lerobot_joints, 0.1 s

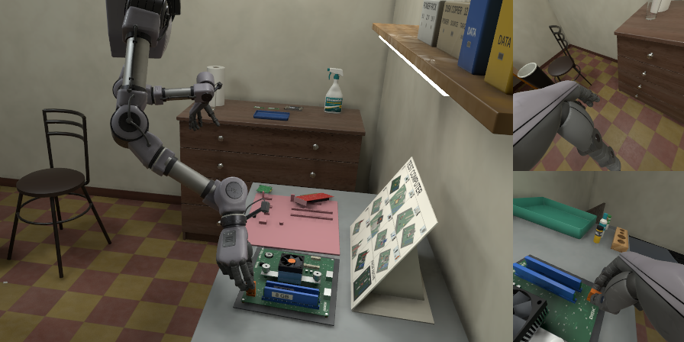R joints -13 36 69 -6 -55 127, 307 -676 51, 32 -9 -94, -31 -95 -1, 2, tips 15 40 124, 21 56 125, 5 57 125, -12 43 56, -28 40 51. L joints -29 -2 123 -27 -100 139, 219 357 139, 39 2 -92, 69 -67 27, 96, tips 15 12 123, 26 -105 124, 5 -106 125, -16 -106 122, -40 -102 103. Torso joints 618. Base. Camera 193 -1576 713, 12 92 -38, 99 -11 4
{"right_j1.pos": -13.1, "right_j2.pos": 36.1, "right_j3.pos": 69.1, "right_j4.pos": -6.4, "right_j5.pos": -55.3, "right_j6.pos": 127.0, "right_grip.pos": 2, "right_thumb_x.pos": 14.8, "right_thumb_y.pos": 39.6, "right_thumb_z.pos": 124.0, "right_index_x.pos": 21.3, "right_index_y.pos": 56.4, "right_index_z.pos": 124.7, "right_middle_x.pos": 5.0, "right_middle_y.pos": 56.7, "right_middle_z.pos": 124.7, "right_ring_x.pos": -11.8, "right_ring_y.pos": 42.7, "right_ring_z.pos": 55.5, "right_little_x.pos": -27.7, "right_little_y.pos": 39.9, "right_little_z.pos": 50.8, "left_j1.pos": -29.0, "left_j2.pos": -1.8, "left_j3.pos": 123.1, "left_j4.pos": -27.1, "left_j5.pos": -99.5, "left_j6.pos": 139.5, "left_grip.pos": 100, "left_thumb_x.pos": 15.0, "left_thumb_y.pos": 12.0, "left_thumb_z.pos": 123.1, "left_index_x.pos": 25.9, "left_index_y.pos": -105.4, "left_index_z.pos": 124.4, "left_middle_x.pos": 5.0, "left_middle_y.pos": -106.2, "left_middle_z.pos": 125.3, "left_ring_x.pos": -16.1, "left_ring_y.pos": -106.4, "left_ring_z.pos": 121.7, "left_little_x.pos": -39.7, "left_little_y.pos": -102.0, "left_little_z.pos": 103.2, "t1.pos": 617.6, "forward.pos": 0.0, "left.pos": 0.0, "turn_left.pos": 0.0}

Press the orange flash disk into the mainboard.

{"right_j1.pos": -13.0, "right_j2.pos": 35.4, "right_j3.pos": 68.5, "right_j4.pos": -6.5, "right_j5.pos": -55.0, "right_j6.pos": 126.9, "right_grip.pos": 0, "right_thumb_x.pos": 19.8, "right_thumb_y.pos": 70.6, "right_thumb_z.pos": 109.0, "right_index_x.pos": 20.3, "right_index_y.pos": 39.4, "right_index_z.pos": 117.7, "right_middle_x.pos": 5.0, "right_middle_y.pos": 41.7, "right_middle_z.pos": 116.7, "right_ring_x.pos": -11.5, "right_ring_y.pos": 41.9, "right_ring_z.pos": 56.1, "right_little_x.pos": -27.2, "right_little_y.pos": 39.1, "right_little_z.pos": 51.4, "left_j1.pos": -29.2, "left_j2.pos": -1.4, "left_j3.pos": 123.3, "left_j4.pos": -26.8, "left_j5.pos": -99.7, "left_j6.pos": 139.6, "left_grip.pos": 100, "left_thumb_x.pos": 15.0, "left_thumb_y.pos": 11.9, "left_thumb_z.pos": 123.1, "left_index_x.pos": 25.9, "left_index_y.pos": -105.4, "left_index_z.pos": 124.4, "left_middle_x.pos": 5.0, "left_middle_y.pos": -106.2, "left_middle_z.pos": 125.3, "left_ring_x.pos": -16.1, "left_ring_y.pos": -106.4, "left_ring_z.pos": 121.6, "left_little_x.pos": -39.7, "left_little_y.pos": -102.0, "left_little_z.pos": 103.2, "t1.pos": 617.3, "forward.pos": 0.0, "left.pos": 0.1, "turn_left.pos": 0.0}
